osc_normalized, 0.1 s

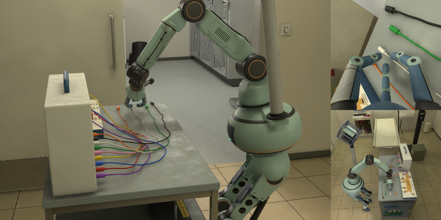R 508 -62 45, 14 -68 -72, -15 71 -69, 23, tips 0 -19 147, 17 10 147, -17 10 146. Base. Camera 329 1868 621, 2 -95 -30, -100 -1 -1

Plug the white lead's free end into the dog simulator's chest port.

[0.000, 0.000, 0.000, 0.000, 0.000, 0.000, 0.68, 0.000, 0.000, 0.000, 0.000, 0.000, 0.000, 0.000, 0.000, 0.000, 0.000, 0.000, 0.000]
